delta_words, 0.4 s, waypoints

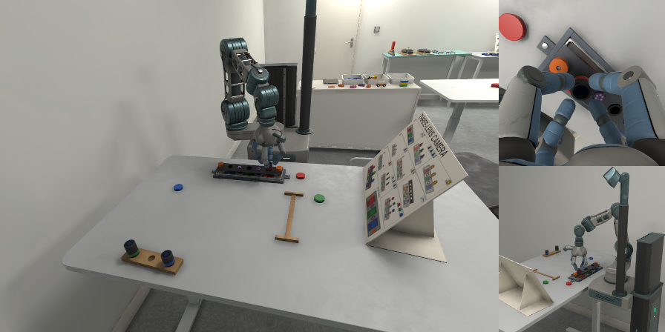R 45 491 847, 1 100 0, -96 1 28, 34, tips 0 -26 157, 26 0 157, 0 27 157, -26 0 157. Base. Camera 568, -3 52 86, 100 7 0

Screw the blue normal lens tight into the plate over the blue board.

R left 39 up 29 near 56 tipnear 3 ccw 16 tipleft 1 open 24t500487500i513500500m500512500r487500500 B500500500
